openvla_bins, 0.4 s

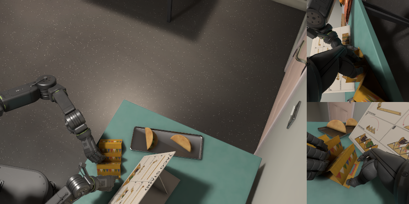R -194 327 1636, -1 10 100, 100 0 1, 43, tips 15 1 105, 15 76 106, 5 37 61, -8 34 54, -18 33 49. L -235 235 1669, 58 43 69, 0 -85 53, 16, tips 13 -31 102, 18 -61 105, 3 -58 105, -10 -56 102, -23 -57 92. Base. Camera 1592, 0 -50 -87

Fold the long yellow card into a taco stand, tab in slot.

128 128 128 128 128 128 124 128 128 128 128 128 128 128 128 128 128 128 128 128 128 128 128 128 130 128 128 128 61 128 131 129 128 124 129 128 124 129 128 125 128 128 126 128 128 128 128
